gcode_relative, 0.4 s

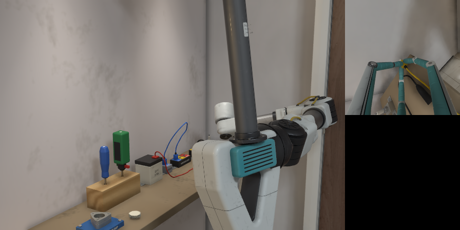R 594 -680 49, 23 -77 -60, -19 57 -80, 7, tips 0 -4 195, 12 2 198, -13 3 198. Base. Camera -611 755 590, 75 -62 -22, -64 -77 -2

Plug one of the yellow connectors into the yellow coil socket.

G91 G1 X-0.6 Y-0.1 Z10.7 A0.0 B0.0 C0.0 S26.7
